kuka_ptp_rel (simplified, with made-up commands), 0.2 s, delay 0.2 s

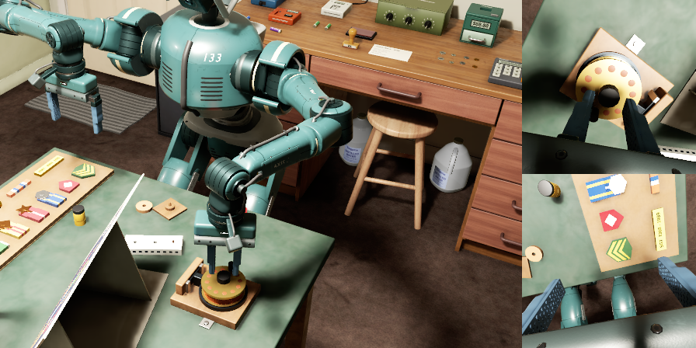R joints 115 42 -91 110 -67 98 -110, 390 -147 961, 0 0 -100, 0 -100 0, 110. L joints 104 43 -104 65 101 -90 -135, 571 338 872, 0 -1 -100, 41 -91 1, 34. Torso joints 242. Base. Camera 1350 741 1707, -75 -33 -57, -43 90 5

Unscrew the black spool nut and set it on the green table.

R: PTP_REL {A1 0.03, A2 0.10, A3 0.03, A4 0.13, A5 0.02, A6 -0.01, A7 0.04}
L: PTP_REL {A1 -1.69, A2 0.41, A3 0.55, A4 0.73, A5 -0.93, A6 1.28, A7 -6.42}
